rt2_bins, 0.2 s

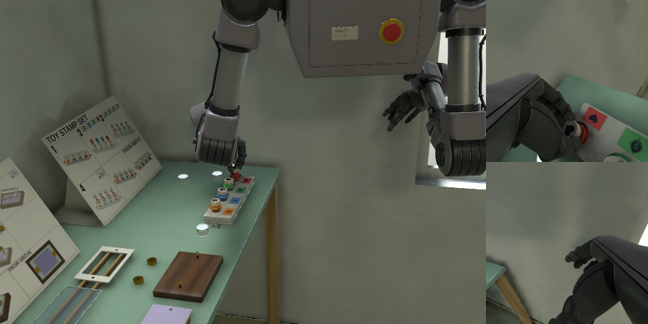R 361 -178 232, 10 57 -82, 98 -19 -1, 96, tips 15 -12 123, 26 105 124, 5 106 125, -16 106 122, -40 102 103. L 440 281 72, -1 0 -100, -77 64 0, 20, tips 15 -27 124, 22 -62 126, 5 -63 125, -12 -42 56, -28 -39 52. Base. Camera -1129 215 759, 92 2 -39, 1 -100 -4

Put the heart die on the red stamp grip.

0 128 128 128 128 128 128 0 128 128 128 128 128 128 128 128 128 128 128 128 128 128 128 128 127 126 128 128 128 241 128 128 128 128 128 128 128 128 128 128 128 128 128 128 128 128 128 128
